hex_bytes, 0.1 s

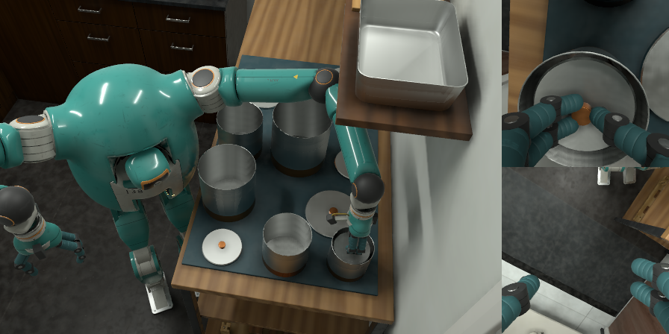R -438 937 452, 0 100 0, 91 0 41, 82, tips 0 -50 146, 12 49 147, -12 49 147. L 274 1087 579, 1 100 -8, 3 8 100, 7, tips 0 12 144, 12 -10 146, -12 -13 147. Base. Camera 2051, 0 79 61, 100 0 0

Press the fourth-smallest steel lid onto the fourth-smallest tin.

80080080080080080057F800800800800800800800800800800800800800800800E8780081A8028007E48028007E2802800800800
